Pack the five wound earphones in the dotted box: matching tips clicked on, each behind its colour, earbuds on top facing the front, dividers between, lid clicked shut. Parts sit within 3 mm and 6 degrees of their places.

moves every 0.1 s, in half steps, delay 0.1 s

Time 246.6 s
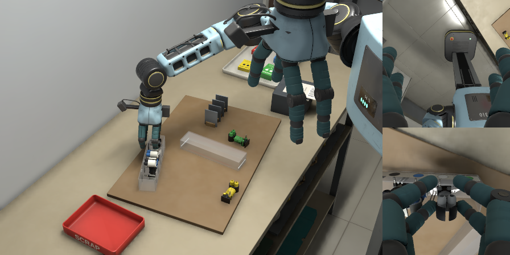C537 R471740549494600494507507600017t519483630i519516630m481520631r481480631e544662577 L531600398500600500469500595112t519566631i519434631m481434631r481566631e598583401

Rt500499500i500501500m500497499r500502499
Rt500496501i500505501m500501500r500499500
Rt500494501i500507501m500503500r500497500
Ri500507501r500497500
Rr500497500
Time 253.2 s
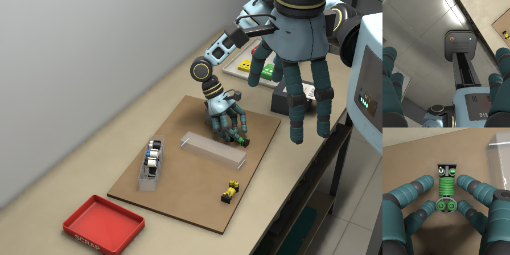C537 R534748568546582465440500420026t519478631i519520631m481521631r481478631e564650594 L531600398500600500469500595112t519566631i519434631m481434631r481566631e598583401

Rr500501500
Ri500499500m500499500
hold
Rr500501500
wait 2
R504496499
R505488496
R510478492501500502500
R515464489504500505500
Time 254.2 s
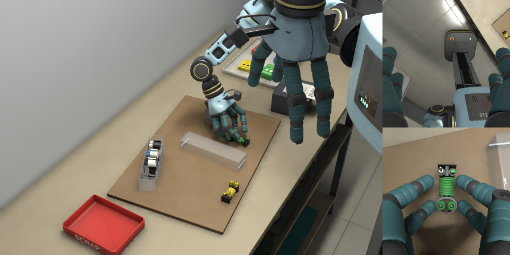C537 R534748568546582465440500420024t519478631i519519631m481521631r481479631e564649594 L531600398500600500469500595112t519566631i519434631m481434631r481566631e598583401

R526458483511500513500
R534458476520500527500e551426519
R543468471533500542500e563416517
R548478467542500556500
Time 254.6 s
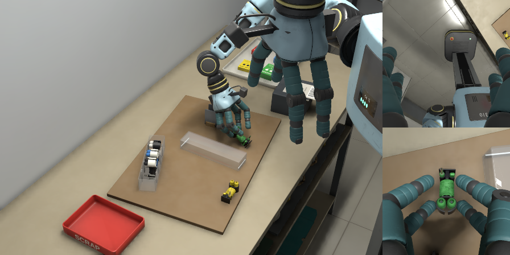C537 R537743566541586470440501420024t519478631i519519631m481521631r481479631e568642596 L531600398500600500469500595112t519566631i519434631m481434631r481566631e598583401

R551486462540500558500
R549488456531500549500
R547490453516500530500
R546492455504500511500
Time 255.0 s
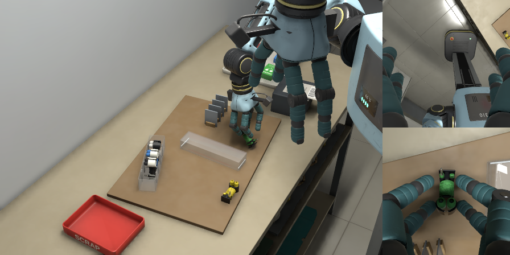C537 R544741562514599491440501420024t519478631i519519631m481521631r481479631e577629597 L531600398500600500469500595112t519566631i519434631m481434631r481566631e598582401

R543496465497500497500
R535498473493500492500
R524500484493500492500
R515500489
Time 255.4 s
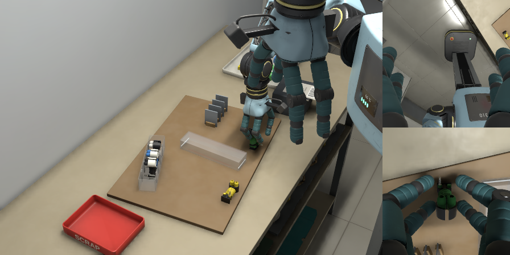C537 R550740556510599492440500420024t519478631i519519631m481521631r481479631e578627597 L531600398500600500469500595112t519566631i519434631m481434631r481566631e598583401

hold
hold
hold
R502498499
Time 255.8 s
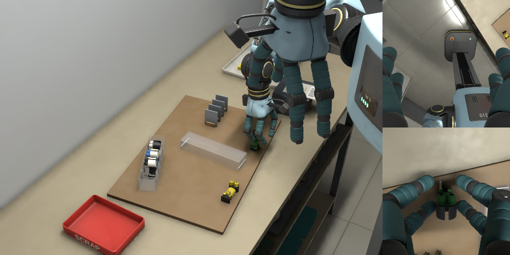C537 R552740554512599490440500420024t519478631i519519631m481521631r481479631e578627597 L531600398500600500469500595112t519566631i519434631m481434631r481566631e598582401

hold
R502496499t500502500i500497499m500496499r500504499
R502492499t500503500m500495499
R502478499i500496499m500495499r500505499
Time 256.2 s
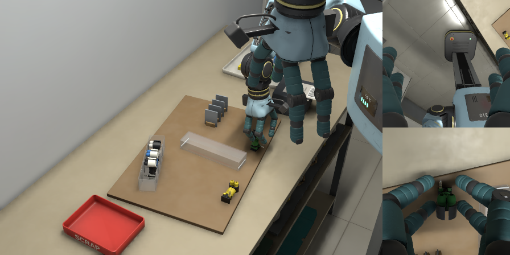C537 R552740554513599490440500420022t519479631i519518630m481521631r481479631e578627597 L531600398500600500469500595112t519566631i519434631m481434631r481566631e598582401

R504462499m500495499
R502444499500502500500t500499500i500503501m500499500r500501500
R497430499500506500500
R482432496503518501500i500504501
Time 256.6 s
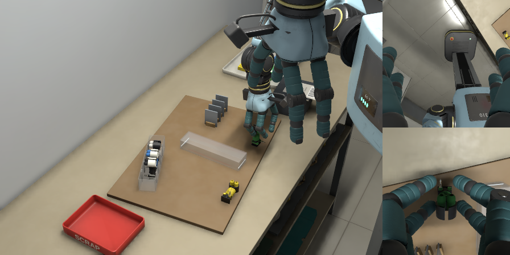C537 R552734554512599490439500420020t519481631i519516630m481520631r481479631e580624597 L531600398500600500469500595112t519566631i519434631m481434631r481566631e598582401

R460444494504538501500m500499500r500502500
R434462492507562502500
R411480492509582501500r500503500
R396492492509596501500m500498500
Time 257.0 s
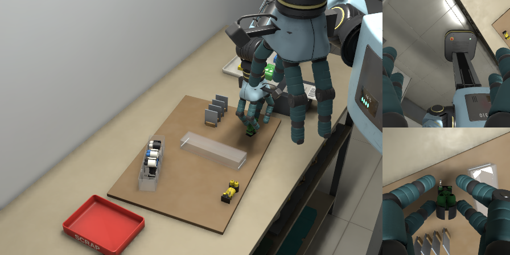C537 R545725554510599491424501436023t519480631i519519631m481521631r481479631e584620596 L531600398500600500469500595112t519566631i519434631m481434631r481566631e598583401

R388498493508604504500
R386498494506606504500
R385498496504606505500m500497499r500503499
R384498499504606505500
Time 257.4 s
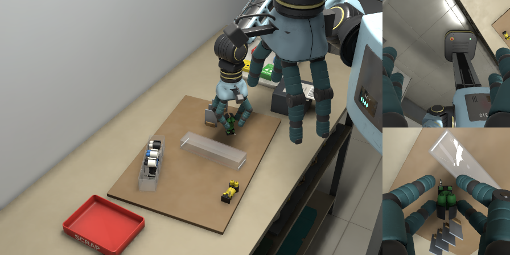C537 R527725553504600491401503486023t519480631i519519631m481521632r481480632e577628597 L531600398500600500469500595112t519566631i519434631m481434631r481566631e598582401

R382498501502608506500
R383498503499608504500m500497499
R384498507497608505500m500496499r500503499
R387498510496608506500
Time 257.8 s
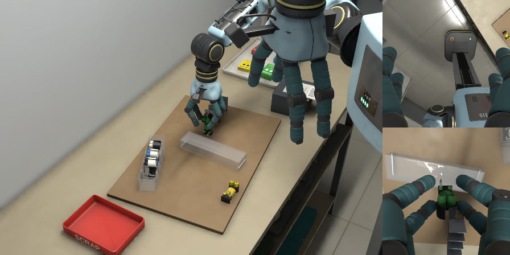C537 R508725553498600491410502543023t519480631i519519631m481521631r481480631e569637596 L531600398500600500469500595112t519566631i519434631m481434631r481566631e598582401

R390498511496608506500
R391496513494606506500
R393498515491606505500
R398498515489604506500r500504498
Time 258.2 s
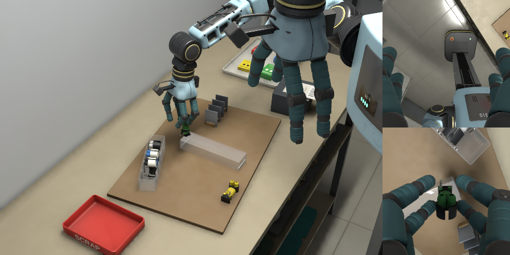C537 R490725555491599491448503585023t519480631i519519631m481521631r481480631e562646593 L531600398500600500469500595112t519566631i519434631m481434631r481566631e598582401

R404502515489600506500
R422506513491584505500m500495498e461530471
R444508510493560504500e471524476
R468508506497538503500r500504499e482512485
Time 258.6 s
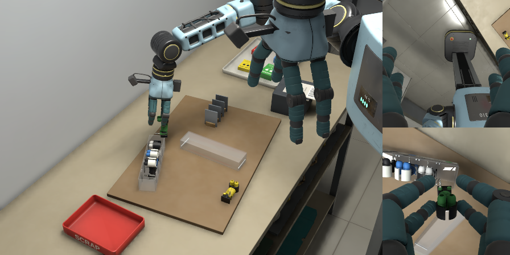C537 R475726558485599492497508600023t519480631i519519631m481520631r481480631e555654589 L531600398500600500469500595112t519566631i519434631m481434631r481566631e598582401

hold
R496502501
R500500500501502502500m500496499
hold
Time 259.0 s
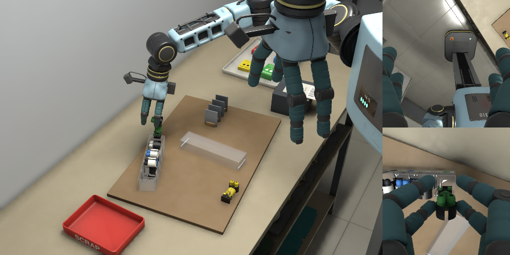C537 R472726558483598492509509599023t519480631i519519631m481520631r481479631e552655587 L531600398500600500469500595112t519566631i519434631m481434631r481566631e598582401

R502498499
Rr500505499
hold
R504502499499500496500
R502508499497498492500
R502522499496498489500r500506499
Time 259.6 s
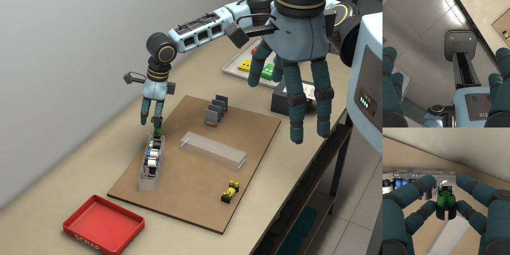C537 R472727558484598492509509599023t519480631i519519631m481520631r481480631e552655587 L531600398500600500469500595112t519566631i519434631m481434631r481566631e598582401

R502534499496498487500
R502550499
R502556499m500495499r500506499
R504554499
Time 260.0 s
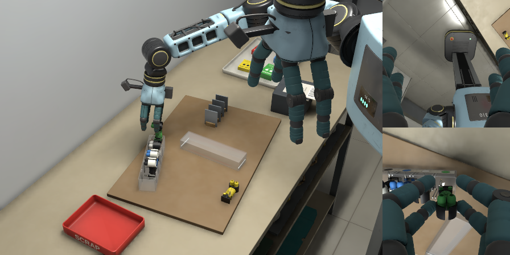C537 R472733558490599490509511599023t519480631i519519631m481520631r481480631e550658584 L531600398500600500469500595112t519566631i519434631m481434631r481566631e598582401

R504542499
R504528499m500494499
R502518499
hold
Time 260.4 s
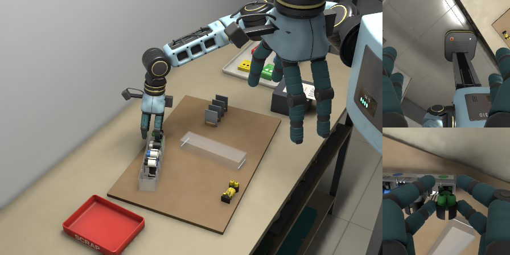C537 R472740558491599490509511599023t519480631i519519631m481520631r481480632e549661582 L531600398500600500469500595112t519566631i519434631m481434631r481566631e598582401

hold
hold
hold
hold
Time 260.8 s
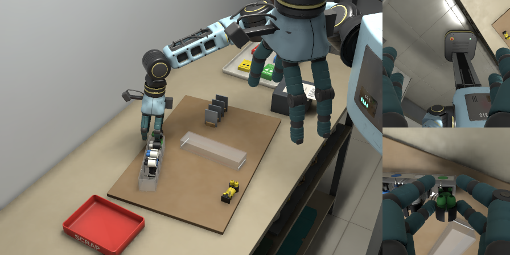C537 R472741558491599490509511599023t519480631i519519631m481519631r481481631e548662581 L531600398500600500469500595112t519566631i519434631m481434631r481566631e598582401

R504496499
Rr500504498
R504494499
R504492499502500499500m500496499
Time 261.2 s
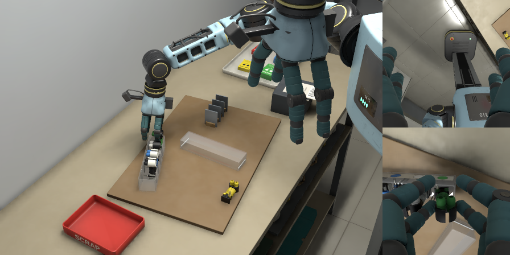C537 R472741559490599490509511599023t519480631i519519631m481519631r481481631e548662582 L531600398500600500469500595112t519566631i519434631m481434631r481566631e598582401

R501494497512500498500
R501500497521502499500
R501506496521502499500
R501506497m500497499r500503499
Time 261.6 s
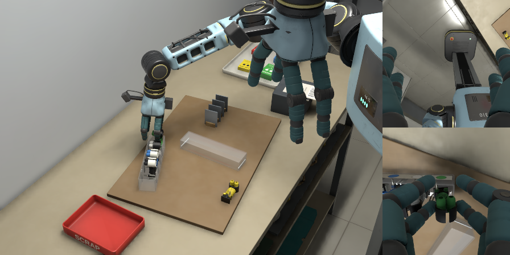C537 R472740559491600496509505599023t519480631i519519631m481519631r481481631e548662581 L531600398500600500469500595112t519566631i519434631m481434631r481566631e598582401

R503506497
R504502499503500501500
hold
Rr500502500
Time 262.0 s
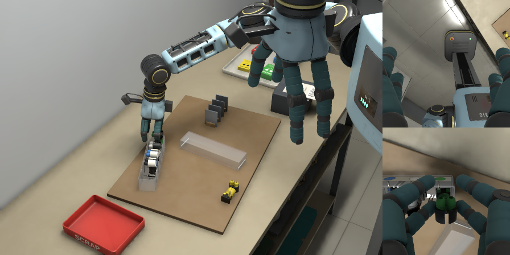C537 R472741558491600500510501600023t519480631i519519631m481519631r481481630e547663580 L531600398500600500469500595112t519566631i519434631m481434631r481566631e598582401

Rm500498500
hold
Rm500499500
Ri500498500m500497500
R502494499t500503500i500495499m500495499r500505499
R502494499498500501500
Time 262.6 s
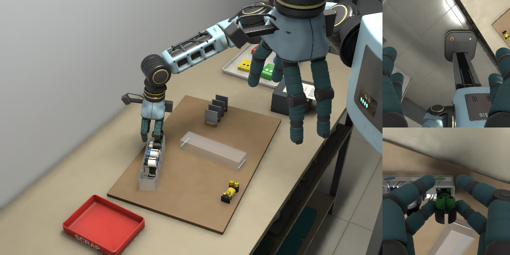C537 R472741558491600500510501600023t519480631i519519631m481518631r481481631e547663580 L531600398500600500469500595112t519566631i519434631m481434631r481566631e598582401

R503494501491500503500t500502499
R503500501487500504500t500500501i500502501m500501500r500501500
R504504501489500504500t500499501
R504506499492500503500
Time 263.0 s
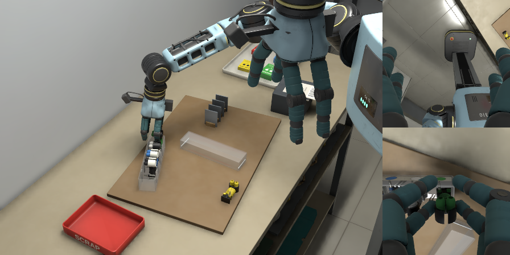C537 R472741559490599497510504599017t519482630i519515630m481518631r481481631e548662581 L531600398500600500469500595112t519566631i519434631m481434631r481566631e598582401

hold
R502500499
Rr500502500
hold
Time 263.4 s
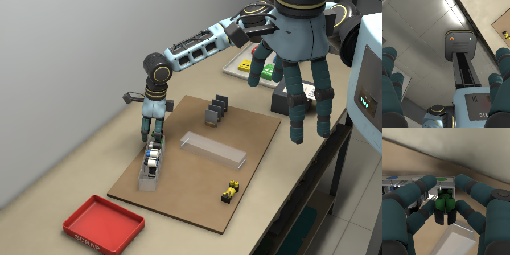C537 R472742558489599494509507599020t519481632i519518631m481519631r481481631e548662581 L531600398500600500469500595112t519566631i519434631m481434631r481566631e598582401

hold
Ri500501500
Rt500495500i500506500m500505500r500496500
hold
Rm500504500r500495500
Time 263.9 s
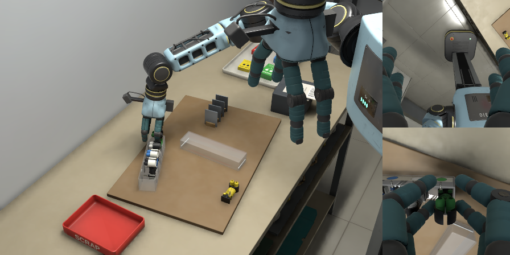C537 R472742558489599494510508599022t519481632i519519631m481519631r481481632e548662581 L531600398500600500469500595112t519566631i519434631m481434631r481566631e598582401

Rr500498500
hold
hold
hold
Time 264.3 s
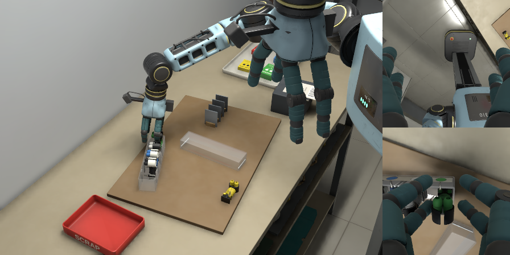C537 R472742559489599494510508599031t519477632i519523631m481523631r481477632e549662581 L531600398500600500469500595112t519566631i519434631m481434631r481566631e598582401

R502494499
R502486499
R502470499
R504454499500498500500
R504444501502488499500
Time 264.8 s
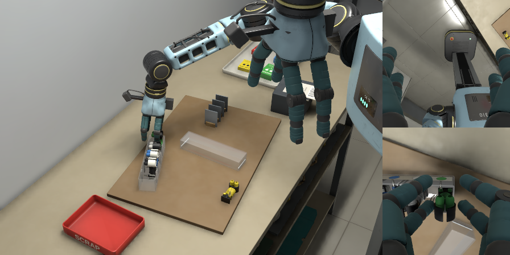C537 R472739559489599494510508599031t519477632i519523631m481523631r481477632e549662582 L531600398500600500469500595112t519566631i519434631m481434631r481566631e598582401

R505444503503474501500
R507458508505450503500
R506472513506428504500
R505486515508410504500
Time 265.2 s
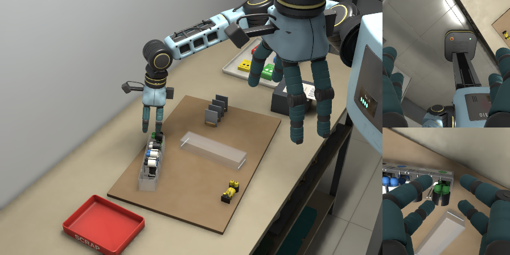C537 R472732559489599493493506600031t519477632i519523631m481523631r481477632e550659584 L531600398500600500469500595112t519566631i519434631m481434631r481566631e598582401

R505494515508402504500
R503498516508398506500
R501498515508396506500
R498498513509394508500
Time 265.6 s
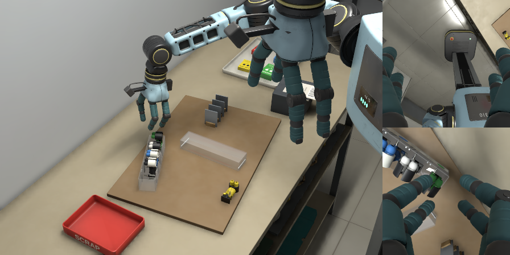C537 R473731562490599492444501583031t519476632i519524631m481523631r481477632e551658585 L531600398500600500469500595112t519566631i519434631m481434631r481566631e598582401

R497498511507394508500e490496495
R497496509507394508500
R494496508507396508500
R496496506507396508500
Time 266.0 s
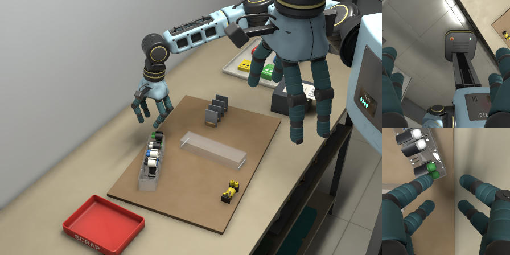C537 R472731564491599491408496538031t519476632i519524631m481523631r481477632e550657584 L531600398500600500469500595112t519566631i519434631m481434631r481566631e598583401

R494498502507396508500
R494498500507394508500
R493496498507394508500
R494496496505394509500
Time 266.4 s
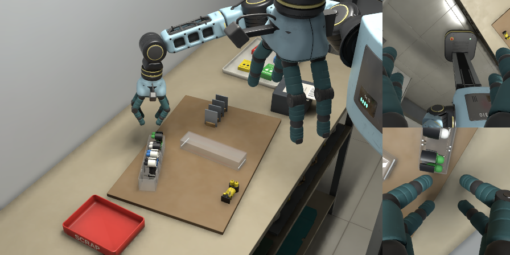C537 R471731565493599490402491482031t519476632i519524631m481523631r481477632e549658583 L531600398500600500469500595112t519566631i519434631m481434631r481566631e598583401

R496496493505396509500
R497496492506396511500
R499496490506396511500
R500496487504396511500
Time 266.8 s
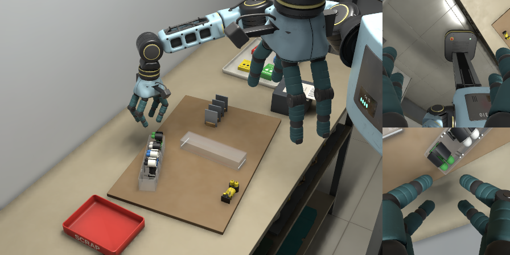C537 R470730564494599489428488432031t519476632i519524631m481523631r481477632e547659582 L531600398500600500469500595112t519566631i519434631m481434631r481566631e598583401

R504496486504396511500
R506496485504396511500
R508496485504396511500
R509496484504396511500e495496497
